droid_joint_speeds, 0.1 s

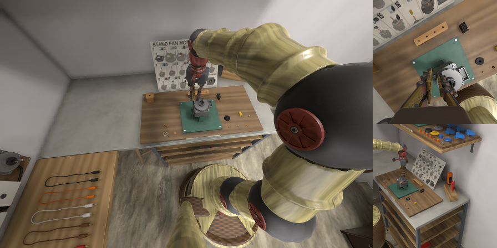R joints -19 -5 22 96 0 67 36, 490 161 153, 0 0 -100, -29 -96 0, 14. Torso joints 24. Camera 40 195 677, 47 1 -88, 3 -100 0

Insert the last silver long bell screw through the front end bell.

[0.00, -0.01, -0.05, -0.04, 0.00, 0.09, 0.00, 0.89, 0.000]
